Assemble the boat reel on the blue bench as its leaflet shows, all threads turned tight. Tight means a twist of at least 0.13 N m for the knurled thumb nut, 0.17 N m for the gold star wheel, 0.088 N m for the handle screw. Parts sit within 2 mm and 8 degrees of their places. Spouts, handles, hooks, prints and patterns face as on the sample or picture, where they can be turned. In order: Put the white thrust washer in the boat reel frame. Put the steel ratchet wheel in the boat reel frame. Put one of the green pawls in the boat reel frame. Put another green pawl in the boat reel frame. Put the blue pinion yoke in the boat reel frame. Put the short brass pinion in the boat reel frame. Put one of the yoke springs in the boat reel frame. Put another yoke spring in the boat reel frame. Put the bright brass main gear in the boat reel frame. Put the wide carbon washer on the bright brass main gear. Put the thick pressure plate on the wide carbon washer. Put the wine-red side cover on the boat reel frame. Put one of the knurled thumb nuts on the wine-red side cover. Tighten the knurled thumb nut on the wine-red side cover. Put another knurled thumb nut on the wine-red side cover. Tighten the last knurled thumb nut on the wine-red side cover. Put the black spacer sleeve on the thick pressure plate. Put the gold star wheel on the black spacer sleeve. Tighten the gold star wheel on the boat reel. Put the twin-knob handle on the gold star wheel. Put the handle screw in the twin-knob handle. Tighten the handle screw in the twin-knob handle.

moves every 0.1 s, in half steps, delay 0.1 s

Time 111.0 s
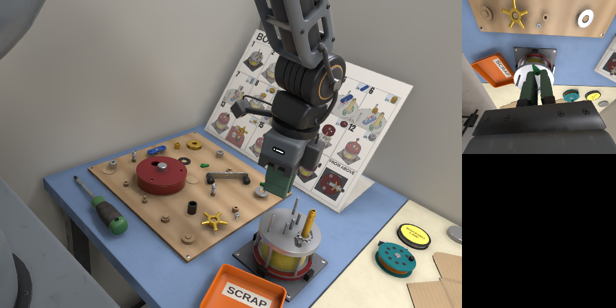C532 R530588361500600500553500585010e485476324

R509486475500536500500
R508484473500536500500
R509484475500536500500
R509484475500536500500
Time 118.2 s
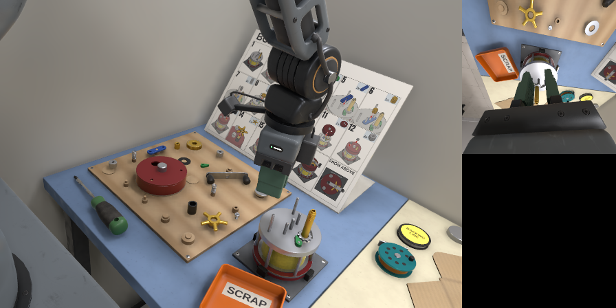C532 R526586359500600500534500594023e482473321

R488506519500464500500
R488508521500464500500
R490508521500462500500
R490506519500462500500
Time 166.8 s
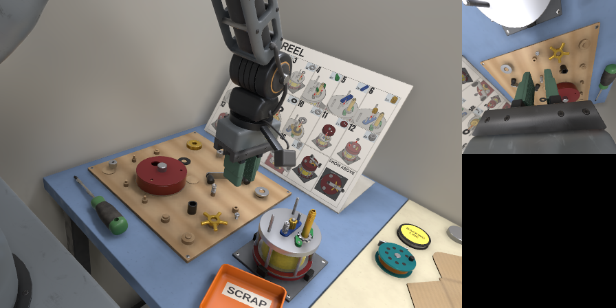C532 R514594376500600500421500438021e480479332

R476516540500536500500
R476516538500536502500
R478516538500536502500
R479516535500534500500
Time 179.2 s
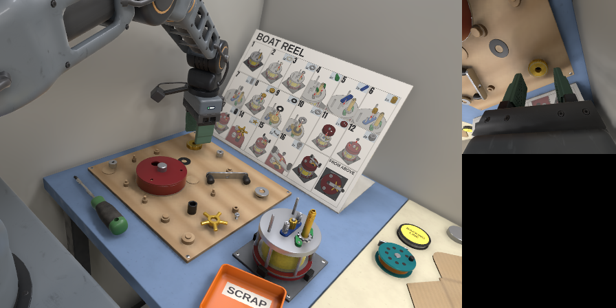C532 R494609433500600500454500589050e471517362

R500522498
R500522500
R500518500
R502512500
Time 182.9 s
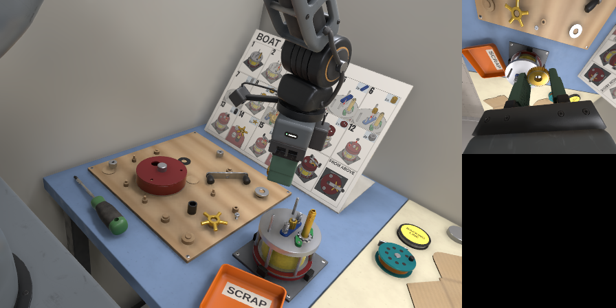C532 R532583364500600501533499594036e485475323

R540478431498524500500
R531488446500518500500
R519500467500512500500
R511508483
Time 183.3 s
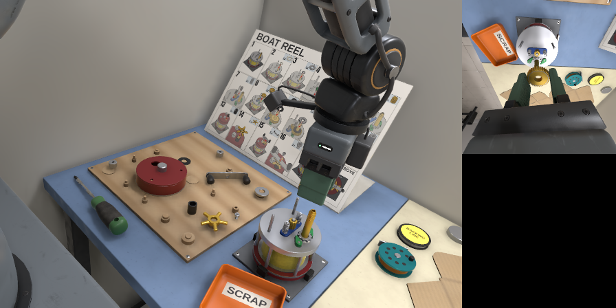C532 R541578349500600500550500587036e486473315

hold
R502502500
hold
hold
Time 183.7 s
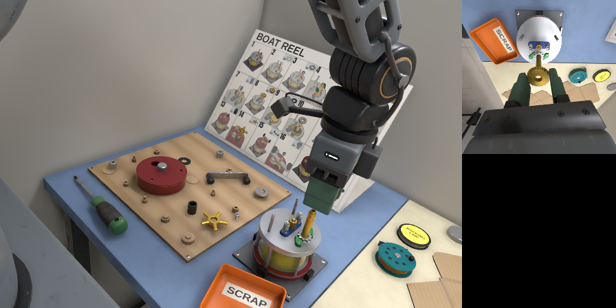C532 R543579347500600500552500586036e487473314

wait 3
R500502500
R500504500
R500508500
R500510500
R500510500
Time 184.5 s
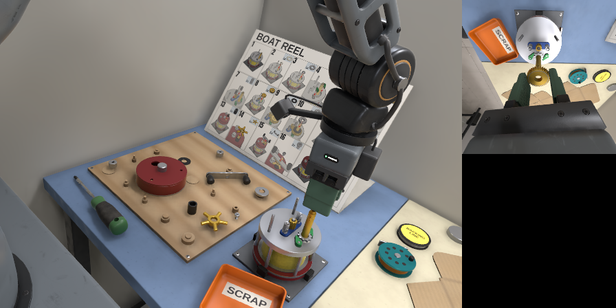C532 R543580347500600500552500586036e488474314

R500508500
R500508500
R500510500
R500510500
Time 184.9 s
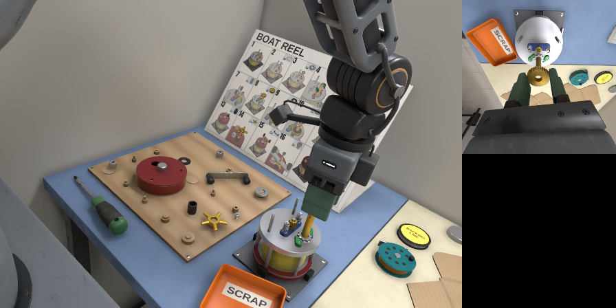C532 R542582347500600500552500586036e489475315

R500510500
R500510500
R500510500
R502510500
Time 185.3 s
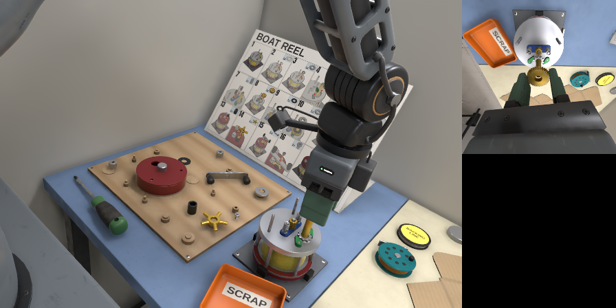C532 R542585347500600500552500586036e490476315

R500510500
R500510500
R500510500
R500510500
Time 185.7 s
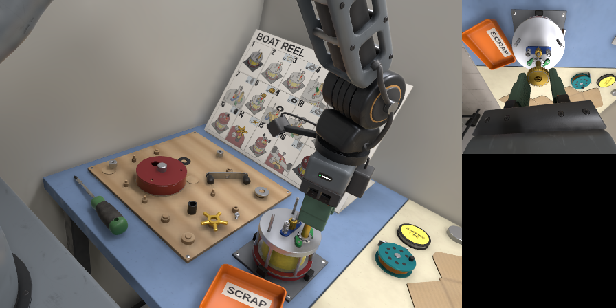C532 R543587347500600500552500586036e491477316

R500508500
R500508500
R500510500
R500510500
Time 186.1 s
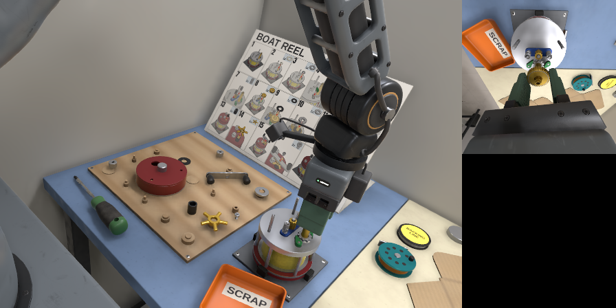C532 R543589347500600500552500586036e492478317

R500510500
R500510500
R500510500
R500510500
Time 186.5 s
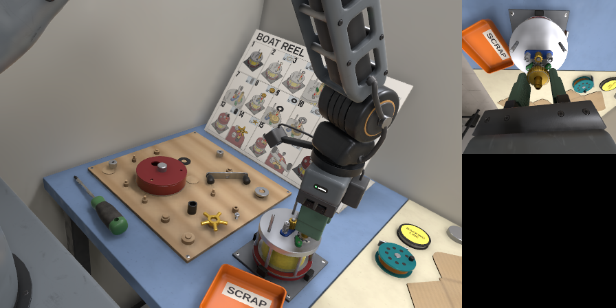C532 R543592347500600500552500586036e493479317

R500510500
R500508500
R500508500
R500510500
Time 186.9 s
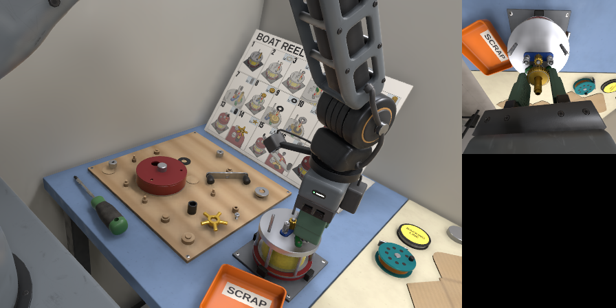C532 R543594347500600500552500586036e494480318

R500510500
R500508500
R500506500
R500504500
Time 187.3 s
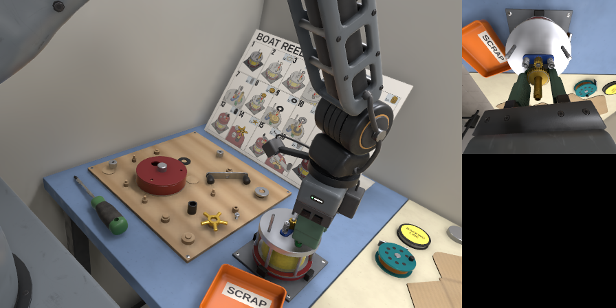C532 R542596347500600500552500586036e495481318

hold
hold
R500500500500500500510
R500500500500500500509
hold
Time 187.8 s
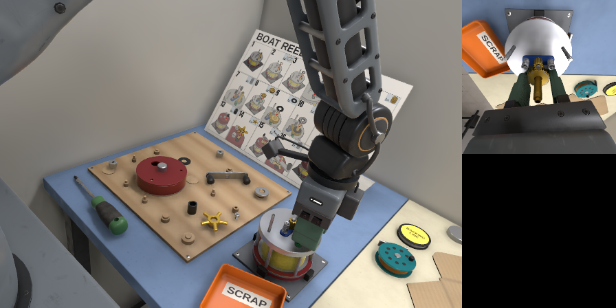C532 R543597347500600500552500586036e495482319

hold
hold
hold
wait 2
R500490500
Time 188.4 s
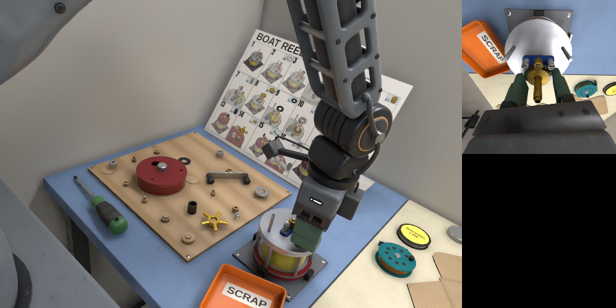C532 R543597347500600500552500586045e495482319

R500478500
R500458500
R497440503
R486436518500494500500
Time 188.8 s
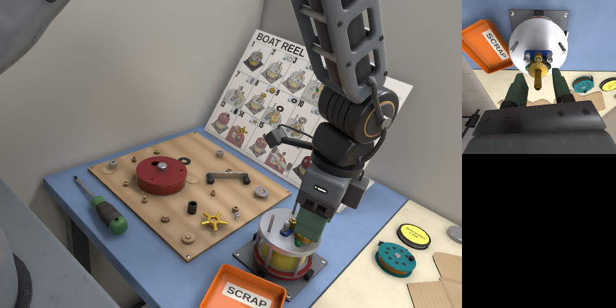C532 R543590347500600500552500586045e493479317

R472446537500488500497
R456480559500480500500
R445512572500474500500
R440530579500472500500
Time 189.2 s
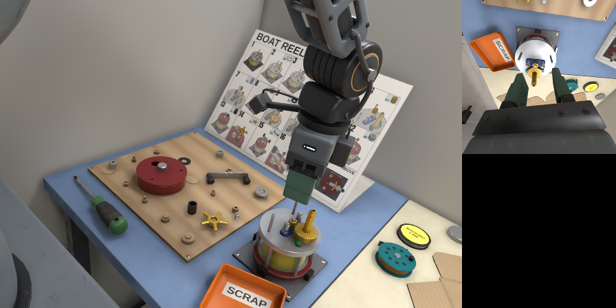C532 R535582356500600500541500591042e486474318

R438530580500474500500
R440528579500474500500
R440528579500472502500
R440528579500472502500
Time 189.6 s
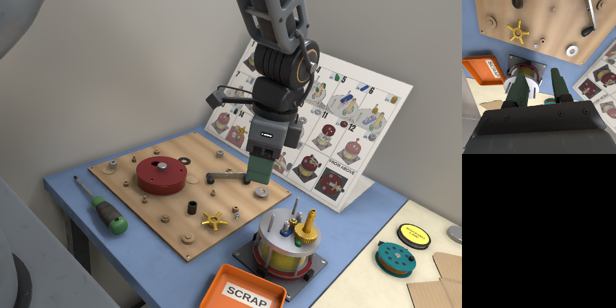C532 R522588374500600499522501598042e482477328

R440528579502474500500
R440528579502474500500
R440528579500474500500
R440528579500472502500
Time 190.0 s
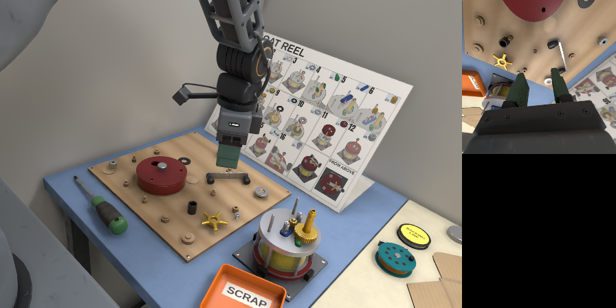C532 R510594389500600500504500600042e478483339

R440528577502472502500
R442528577502474500500
R447528572500476500500
R459534554500482500500
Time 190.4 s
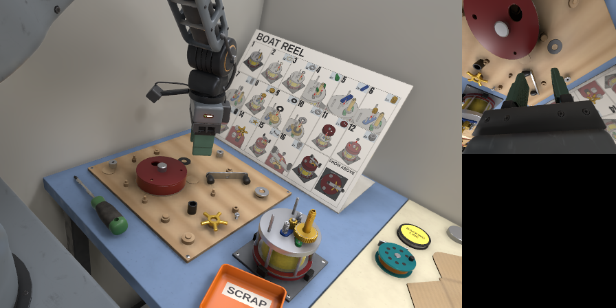C532 R495601408500600500481500598042e472492350

R473536535502488500500
R488532517502494502500
R497522505
R500510500
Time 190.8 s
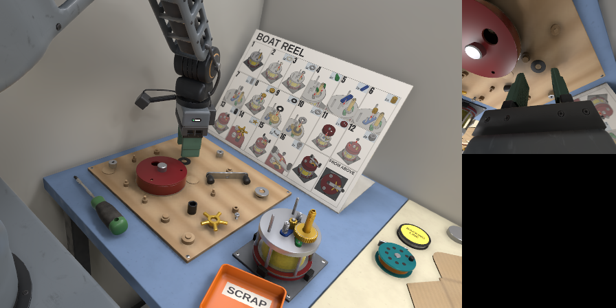C532 R490608415500600500473500596042e469500356

hold
R500500500
R502500500
hold
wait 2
